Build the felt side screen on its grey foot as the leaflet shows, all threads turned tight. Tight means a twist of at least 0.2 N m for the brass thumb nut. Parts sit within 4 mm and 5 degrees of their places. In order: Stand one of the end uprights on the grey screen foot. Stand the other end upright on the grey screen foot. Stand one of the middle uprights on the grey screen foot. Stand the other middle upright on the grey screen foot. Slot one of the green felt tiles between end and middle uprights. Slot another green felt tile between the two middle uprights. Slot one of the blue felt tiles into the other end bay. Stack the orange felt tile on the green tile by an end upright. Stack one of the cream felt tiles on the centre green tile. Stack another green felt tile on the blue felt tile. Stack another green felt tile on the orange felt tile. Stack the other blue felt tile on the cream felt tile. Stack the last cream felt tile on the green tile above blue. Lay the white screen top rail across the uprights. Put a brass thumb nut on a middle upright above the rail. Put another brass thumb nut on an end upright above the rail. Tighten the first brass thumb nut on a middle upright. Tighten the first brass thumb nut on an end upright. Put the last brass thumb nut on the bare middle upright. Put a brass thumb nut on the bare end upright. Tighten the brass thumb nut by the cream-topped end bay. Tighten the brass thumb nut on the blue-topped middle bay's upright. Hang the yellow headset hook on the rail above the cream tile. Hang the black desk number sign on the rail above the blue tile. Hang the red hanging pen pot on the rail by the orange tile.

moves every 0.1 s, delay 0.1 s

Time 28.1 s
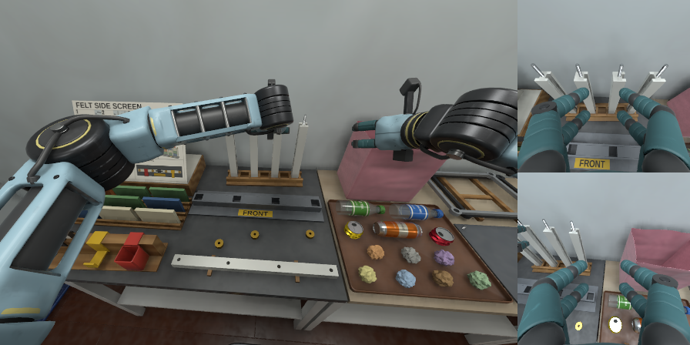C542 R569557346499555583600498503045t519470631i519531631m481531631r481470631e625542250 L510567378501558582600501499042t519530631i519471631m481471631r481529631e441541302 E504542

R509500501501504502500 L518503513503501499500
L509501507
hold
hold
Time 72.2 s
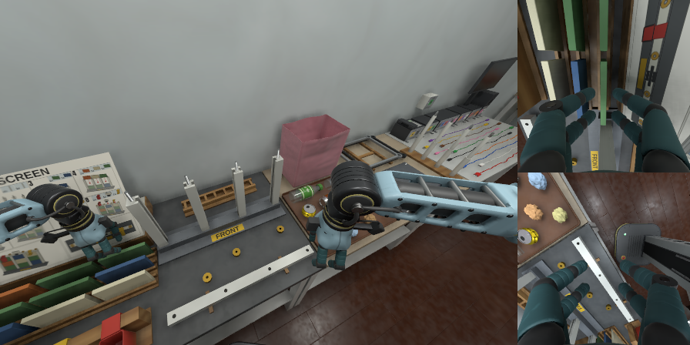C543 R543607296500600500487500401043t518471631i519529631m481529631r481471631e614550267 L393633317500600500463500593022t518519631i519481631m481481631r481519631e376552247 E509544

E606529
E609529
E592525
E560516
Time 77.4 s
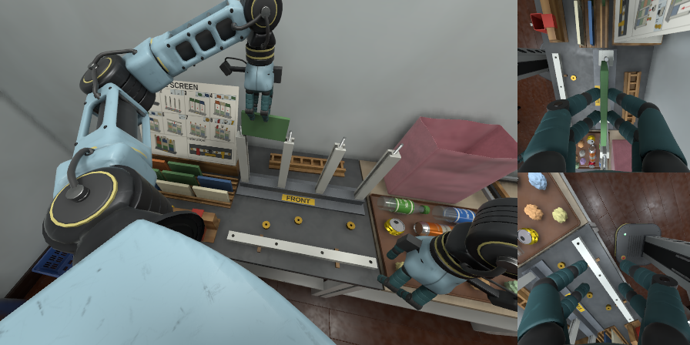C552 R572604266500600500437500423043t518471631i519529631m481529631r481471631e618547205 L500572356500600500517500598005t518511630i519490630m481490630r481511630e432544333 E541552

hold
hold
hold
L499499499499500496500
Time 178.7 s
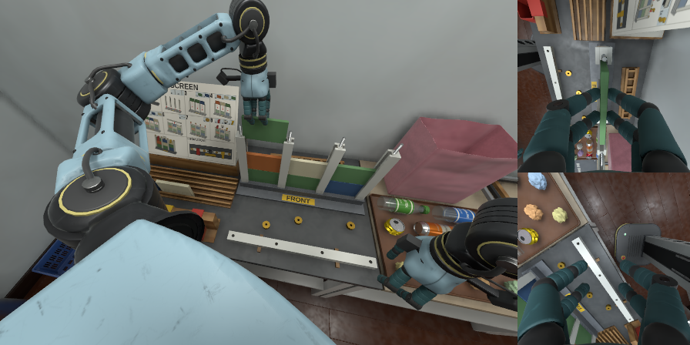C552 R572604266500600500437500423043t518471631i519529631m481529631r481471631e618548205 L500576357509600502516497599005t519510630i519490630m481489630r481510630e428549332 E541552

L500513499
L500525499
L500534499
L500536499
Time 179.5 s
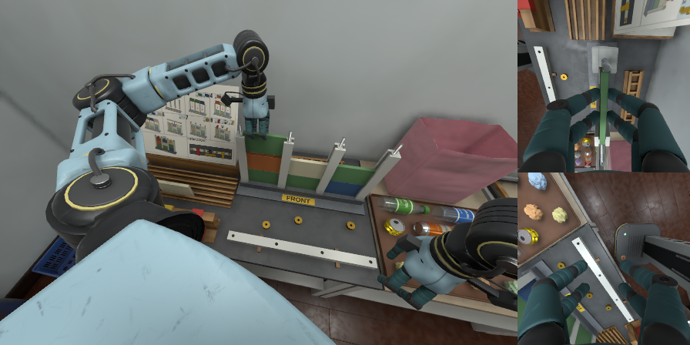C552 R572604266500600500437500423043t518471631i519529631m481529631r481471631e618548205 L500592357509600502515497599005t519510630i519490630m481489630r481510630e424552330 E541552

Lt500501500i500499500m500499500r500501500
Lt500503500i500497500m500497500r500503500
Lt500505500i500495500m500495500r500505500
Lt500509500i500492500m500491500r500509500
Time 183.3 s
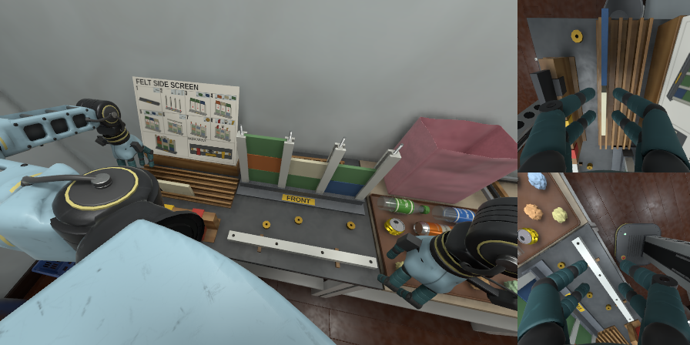C552 R573604266500600500437500423043t518471631i519529631m481529631r481471631e618548205 L392625349501600499517501599023t519520631i519481631m481481631r481520631e392541279 E541552

L456517508
L469512506
L483507504
L493504502
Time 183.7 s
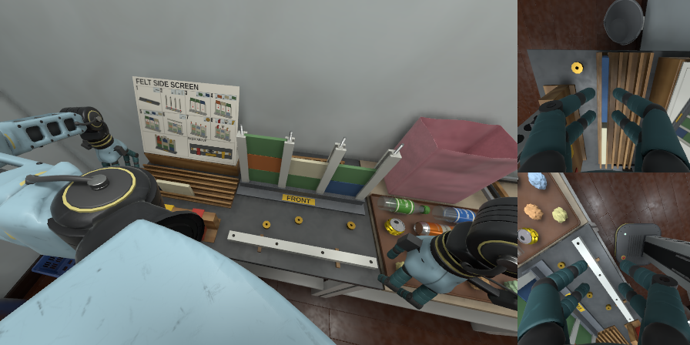C552 R573604266500600500437500423043t518471631i519529631m481529631r481471631e618548205 L378631352501600500517500599023t519520631i519481631m481481631r481520631e392544284 E541552

hold
hold
L501500499
hold
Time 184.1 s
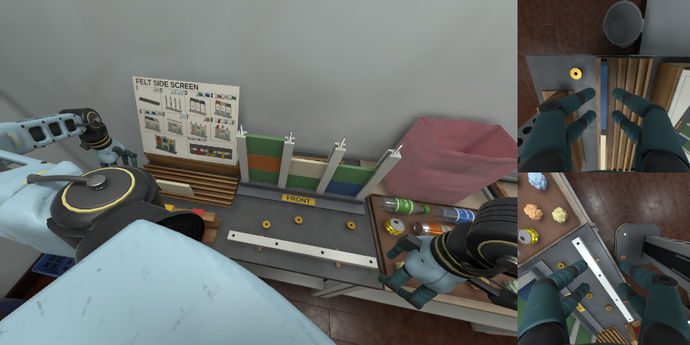C552 R573604266500600500437500423043t518471631i519529631m481529631r481471631e618548205 L377632352500600500517500599023t519520631i519481631m481481631r481520631e392544284 E541552

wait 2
L500503499
L501509499
L501516499
L501521498t500499500r500499500e501509506
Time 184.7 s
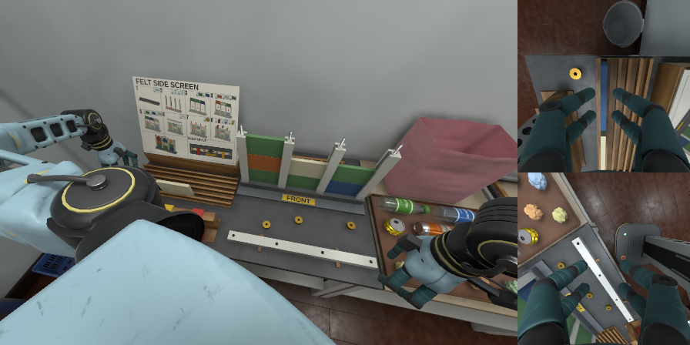C552 R573604266500600500437500423043t518471631i519529631m481529631r481471631e618548205 L377634352500600500517500599023t519520631i519481631m481481631r481520631e392545285 E541552

L501523498t500495499i500505499m500505499r500493498e501511507
L501522498t500495500i500504501m500504501r500495500
L501518499t500495500i500504500m500504500r500495500
L500514499t500496501i500504501m500503501r500497501
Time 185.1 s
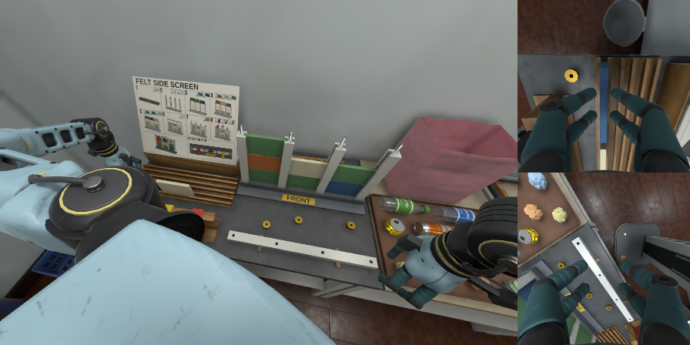C552 R573604266500600500437500423043t518471631i519529631m481529631r481471631e618548205 L377641352500600500517500599015t519516631i519484631m481484631r481515631e393548288 E541552

L501508499t500496500i500505500m500505500r500496500
Lt500499500i500501500m500501500r500499500
Lt500495498i500506498m500507498r500493498
Lt500492496i500511495m500511495r500489495
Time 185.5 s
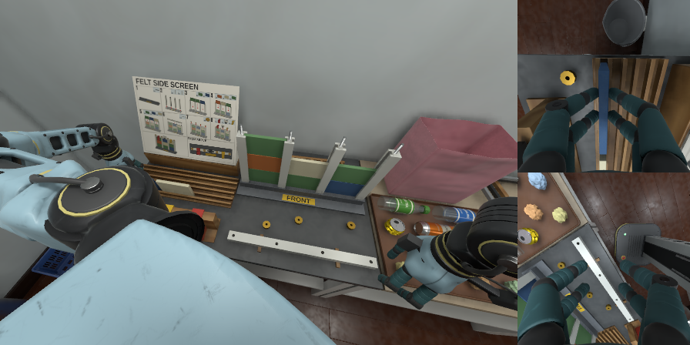C552 R573604266500600500437500423043t518471631i519529631m481529631r481471631e618548205 L377644352500600500517500599010t519513631i519487631m481487631r481513631e393549289 E541552

Lt500491496i500513494m500513494r500487494
Lm500512495
hold
Lt500494498i500511496r500490496
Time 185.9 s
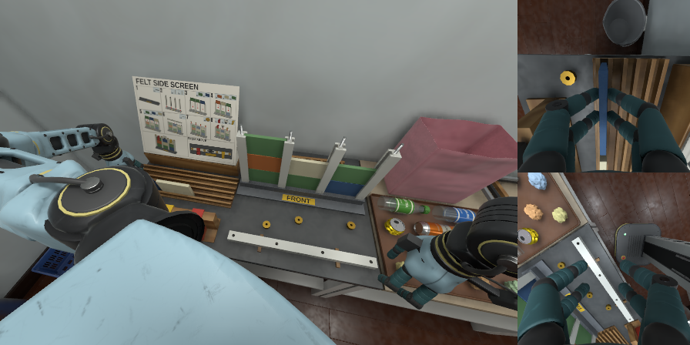C552 R573604266500600500437500423043t518471631i519529631m481529631r481471631e618548205 L377644352500600500517500599005t519510630i519489630m481489630r481510630e393549289 E541552

hold
hold
L500493499
L500484499
L500469499
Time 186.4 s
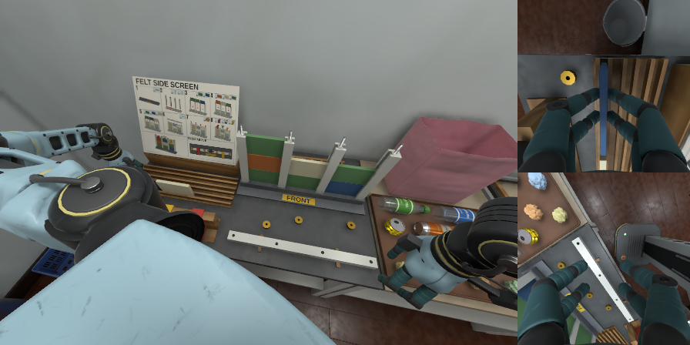C552 R573604266500600500437500423043t518471631i519529631m481529631r481471631e618548205 L377642352500600500517500599005t519510630i519489630m481489630r481510630e393548288 E541552

L501456499
L502443498e496485481
L505437498
L516437496
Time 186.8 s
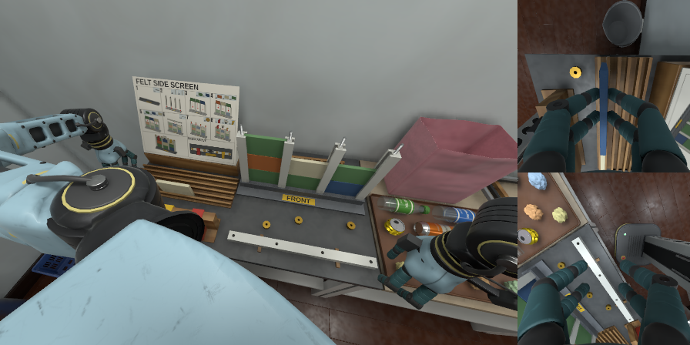C552 R573605266500600500437500423043t518471631i519529631m481529631r481471631e618548205 L378627352500600500517500599005t519510630i519489630m481489630r481510630e392543282 E541552

L528442493
L542450491
L552458489e501486484
L558463488e501491486
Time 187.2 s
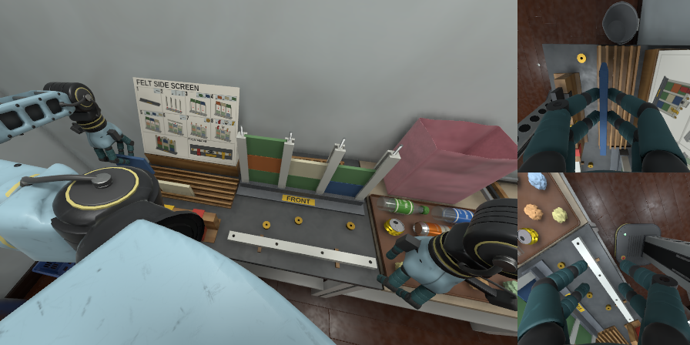C552 R573605266500600500437500423043t518471631i519529631m481529631r481471631e618548205 L390610350499600500517500599005t519510630i519489630m481489630r481510630e392537275 E541552

L561466487
L561467486
L561467486
L561467487
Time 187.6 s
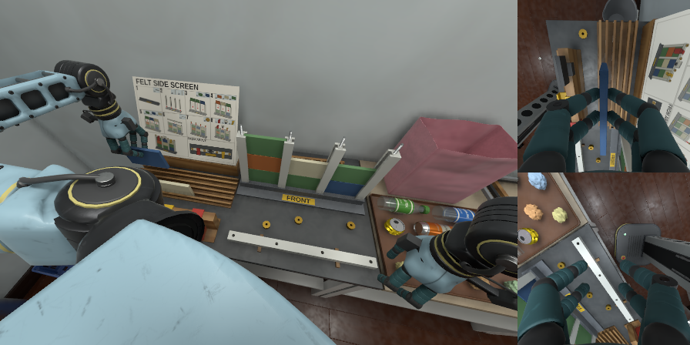C552 R573604266500600500437500423043t518471631i519529631m481529631r481471631e618548205 L409598347499600500517500599005t519510630i519489630m481489630r481510630e392533273 E541552

L562467487e501497509
L562468487e501499514
L562468486e502501520
L561468486e503502526
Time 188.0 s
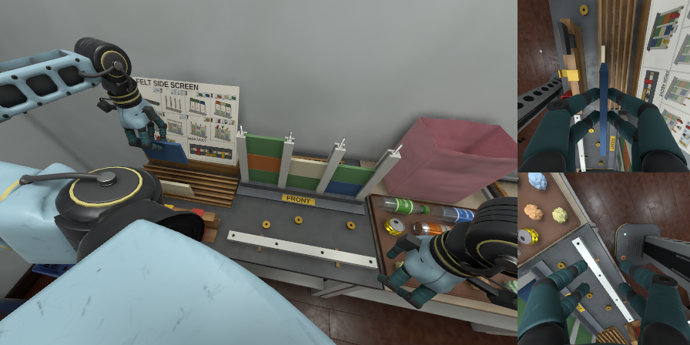C552 R573604266500600500437500423043t518471631i519529631m481529631r481471631e618548205 L430587344499600501517500599005t519510630i519489630m481489630r481510630e393532276 E541552

L562469487
L564472488
L565477488
L567483489
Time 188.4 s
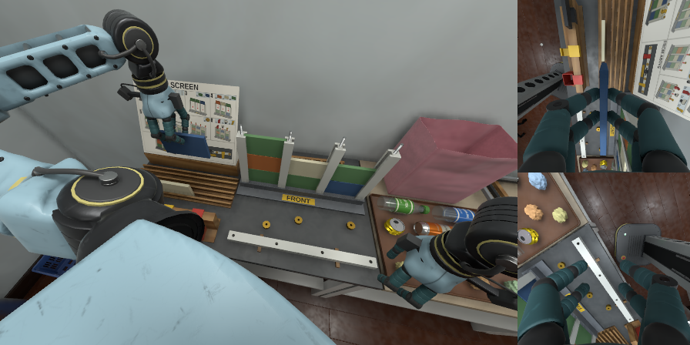C552 R573604266500600500437500423043t518471631i519529631m481529631r481471631e618548205 L450578340499600500517500599005t519510630i519489630m481489630r481510630e395533289 E541552

L569488490
L570492491
L570495491
L570497492
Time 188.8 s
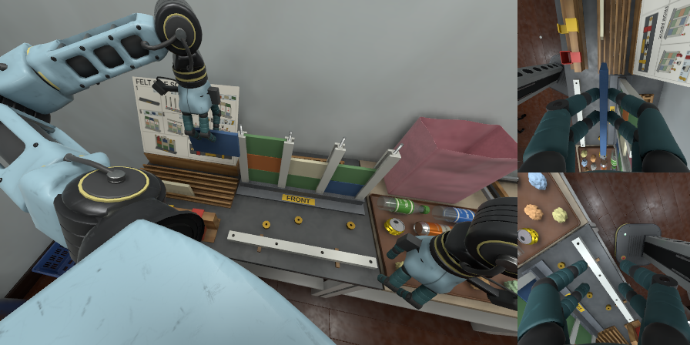C552 R572604266500600500437500423043t518471631i519529631m481529631r481471631e618548205 L473575338499600500517500599005t519510630i519489630m481489630r481511630e405541312 E541552

L570498492e571544566
L571498492e574528553
L571497491e572511541
L570497490e568499531
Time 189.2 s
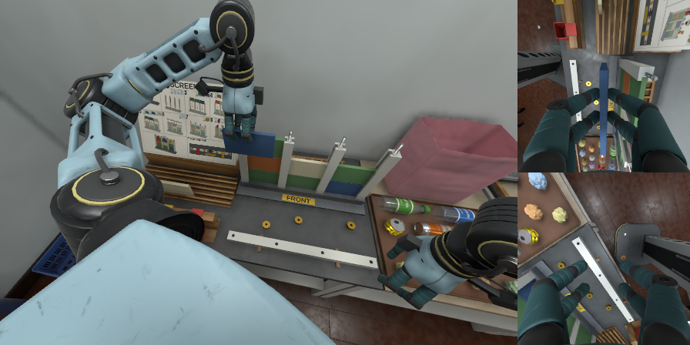C552 R572604266500600500437500423043t518471631i519529631m481529631r481471631e618547205 L496574336499600499517501599005t519510630i519489630m481489630r481511630e428552331 E541552

L569497491e565490523
L569497492
L567498493
Re500501500 L559499499e548470504
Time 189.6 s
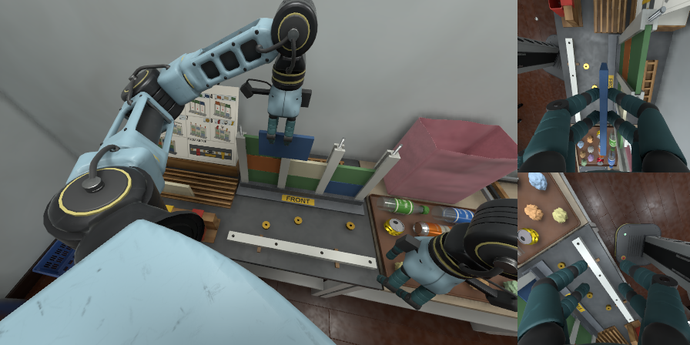C552 R572605266500600500437500423043t518471631i519529631m481529631r481471631e618548205 L519574335499600500517501599005t519510630i519489630m481489630r481511630e450551339 E541552

L550499506e535464500
L537498518e523462497
L527498526e517472496
L519499531
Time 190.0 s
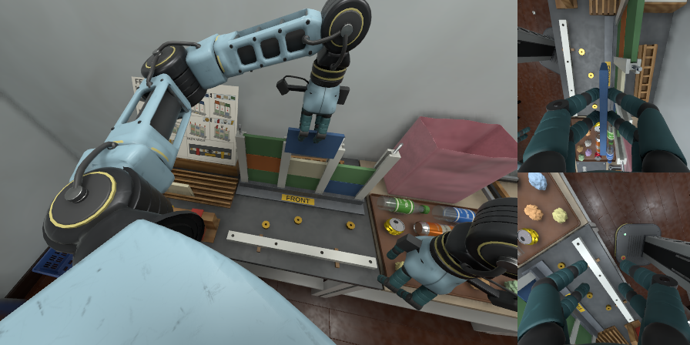C552 R572604266500600500437500423043t518471631i519529631m481529631r481471631e617547205 L533573339498600500517501599005t519510630i519489630m481489630r481511630e460539339 E541552

L513499532
L509500528
L505500522
L502501514
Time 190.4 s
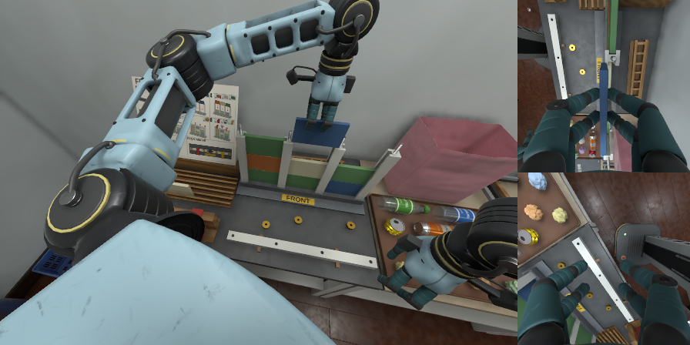C552 R572604266500600500437500423043t518471631i519529631m481529631r481471631e617547205 L537573348499600499517501599005t519510630i519489630m481489630r481511630e464536338 E541552

L500501507
L499502502
hold
hold
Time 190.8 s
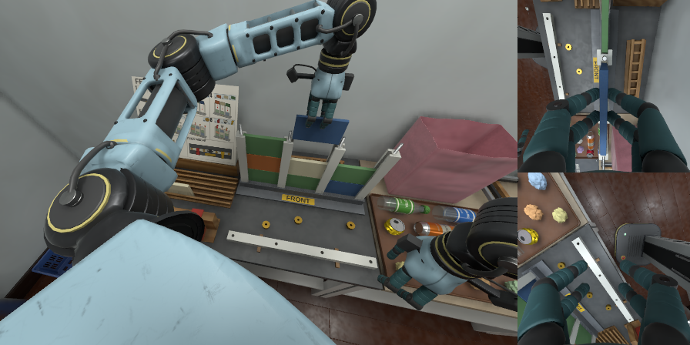C552 R572604266500600500437500423043t518471631i519529631m481529631r481471631e618547205 L537573350500600500517500599005t519510630i519489630m481489630r481511630e464537338 E541552

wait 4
L498500499
hold
hold
hold
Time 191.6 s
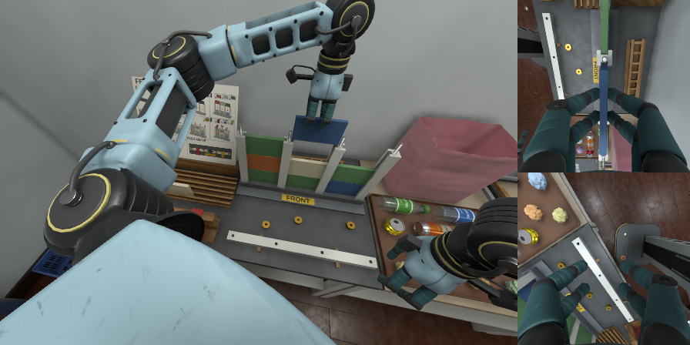C552 R572604266500600500437500423043t518471631i519529631m481529631r481471631e618547205 L537574350500600500517500599005t519510630i519489630m481489630r481511630e464537338 E541552

hold
L499501500
L499503500500499500500
L499506500
L499508499
L499510499
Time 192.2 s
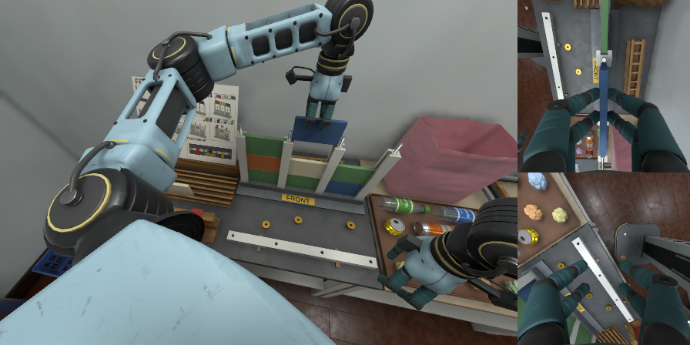C552 R572604266500600500437500423043t518471631i519529631m481529631r481471631e618547205 L537575350500600500516500599005t519510630i519489630m481489630r481511630e463538338 E541552

L499512499
L499514499
L499518499
L499527499
